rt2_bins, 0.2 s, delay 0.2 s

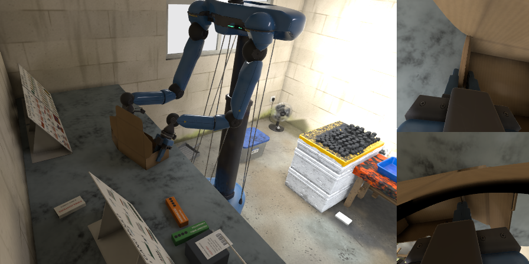R 541 -192 912, 1 1 -100, 21 -98 0, 0. L 495 37 877, 52 11 -85, 20 -98 0, 22. Base. Camera 1039 1021 1739, -55 -66 -52, -80 60 8

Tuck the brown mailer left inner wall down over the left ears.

0 128 128 128 128 128 128 241 128 128 128 128 128 128 254 128 128 128
